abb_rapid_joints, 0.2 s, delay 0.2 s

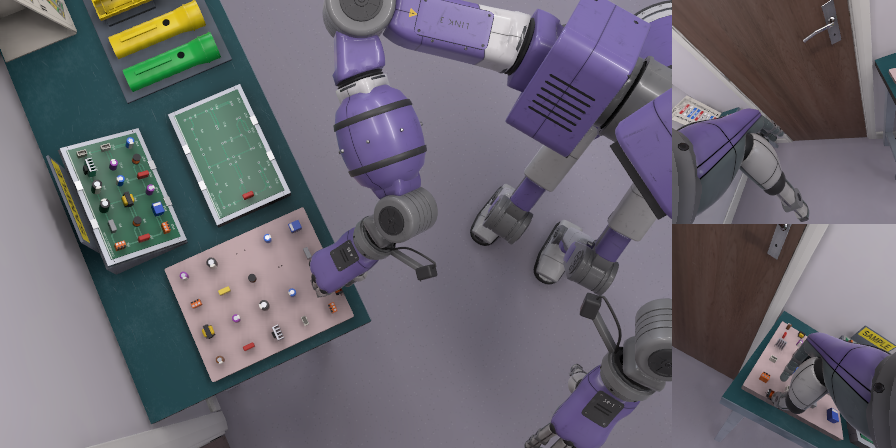R joints -26 106 48 129 46 -72 100, 495 -322 839, 9 4 -99, 83 -55 5, 9, tips 15 29 124, 15 64 126, 6 43 74, -10 40 66. L joints 140 28 -78 113 73 -98 82, 502 20 1020, 0 0 -100, -100 0 0, 96, tips 15 12 123, 21 -106 124, 4 -106 125, -13 -107 122. Torso joints 300. Base. Camera 638 -261 2048, -18 -9 -98, -53 85 2
T_ROB_R: MoveAbsJ [-25.8,105.7,48.3,128.9,46.1,-71.9,99.5], vmax, fine, tool0;
T_ROB_R: g_MoveTo 9.3;
T_ROB_R: Set_thumb [15.0,29.3,124.0];
T_ROB_R: Set_index [15.1,63.8,125.6];
T_ROB_R: Set_middle [6.2,43.4,74.1];
T_ROB_R: Set_ring [-10.1,40.4,65.8];
T_ROB_L: MoveAbsJ [139.8,28.1,-78.4,113.5,72.9,-98.3,82.2], vmax, fine, tool0;
T_ROB_L: g_MoveTo 96.0;
T_ROB_L: Set_thumb [15.1,12.0,123.1];
T_ROB_L: Set_index [21.1,-105.7,124.2];
T_ROB_L: Set_middle [4.0,-106.3,125.3];
T_ROB_L: Set_ring [-12.5,-106.8,121.6];
Set_torso [299.9];
Set_base [0.0,0.0,0.0];

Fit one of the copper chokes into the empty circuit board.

T_ROB_R: MoveAbsJ [-26.3,92.8,47.4,131.2,38.9,-57.6,101.2], vmax, fine, tool0;
T_ROB_R: g_MoveTo 9.6;
T_ROB_R: Set_thumb [15.2,29.4,123.8];
T_ROB_R: Set_index [14.4,64.3,125.8];
T_ROB_R: Set_middle [6.2,43.5,75.0];
T_ROB_R: Set_ring [-10.1,40.5,66.5];
Set_base [0.2,0.0,0.0];
